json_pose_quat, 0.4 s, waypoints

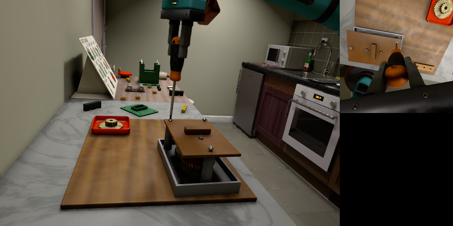R 774 -95 290, 2 1 -100, 61 -80 0, 33. Camera 775 509 334, 0 -95 -32, -100 -4 9
{"arm": {"position": [0.774, -0.095, 0.290], "rotation": [0.002, -0.948, -0.319, -0.010], "gripper": 0.033}}

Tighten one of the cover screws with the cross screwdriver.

{"arm": {"position": [0.774, -0.095, 0.297], "rotation": [0.005, -0.843, -0.537, -0.008], "gripper": 0.023}}
